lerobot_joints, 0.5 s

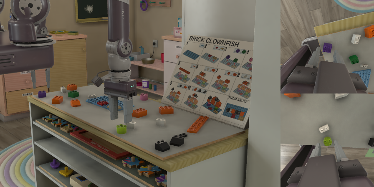R joints 25 20 61 99 -25 0 -14, 291 -293 60, 1 0 -100, 25 -97 0, 46. L joints 22 33 42 112 -2 -7 46, 293 282 60, 0 0 -100, 91 -40 0, 46. Torso joints 792. Base. Camera -455 -1345 472, 60 76 -25, 79 -62 -1
{"right_j1.pos": 24.6, "right_j2.pos": 20.3, "right_j3.pos": 60.7, "right_j4.pos": 99.1, "right_j5.pos": -25.3, "right_j6.pos": -0.5, "right_j7.pos": -13.6, "right_grip.pos": 48, "left_j1.pos": 22.0, "left_j2.pos": 32.9, "left_j3.pos": 41.8, "left_j4.pos": 112.3, "left_j5.pos": -1.7, "left_j6.pos": -6.9, "left_j7.pos": 45.8, "left_grip.pos": 49, "t1.pos": 792.0, "forward.pos": 0.0, "left.pos": 0.0, "turn_left.pos": 0.0}

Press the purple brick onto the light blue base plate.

{"right_j1.pos": 24.6, "right_j2.pos": 20.3, "right_j3.pos": 60.8, "right_j4.pos": 99.0, "right_j5.pos": -25.3, "right_j6.pos": -0.4, "right_j7.pos": -13.6, "right_grip.pos": 48, "left_j1.pos": 21.7, "left_j2.pos": 34.2, "left_j3.pos": 42.3, "left_j4.pos": 111.2, "left_j5.pos": -0.3, "left_j6.pos": -7.7, "left_j7.pos": 44.7, "left_grip.pos": 49, "t1.pos": 792.0, "forward.pos": 0.2, "left.pos": 0.0, "turn_left.pos": 0.0}
